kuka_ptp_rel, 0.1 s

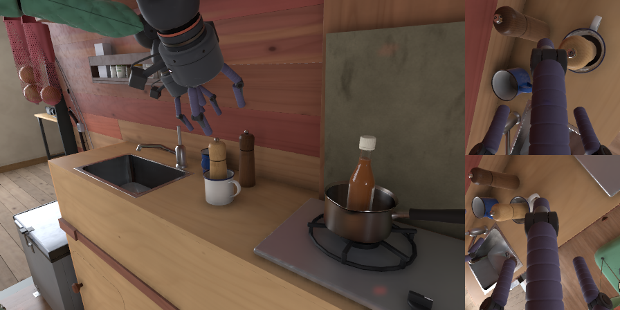R joints -9 -23 32 98 -19 40 28, 505 -196 1267, 58 16 -80, -16 -94 -30, 78. L joints -23 30 5 79 -26 45 -11, 667 -2 1212, 47 -17 -87, -65 -73 -21, 85. Torso joints 264. Camera 138 -531 1346, 74 60 -31, 63 -78 -2

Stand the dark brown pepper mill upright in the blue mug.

L: PTP_REL {A1 0.95, A2 2.95, A3 -0.36, A4 -2.70, A5 2.08, A6 -1.57, A7 -4.70}
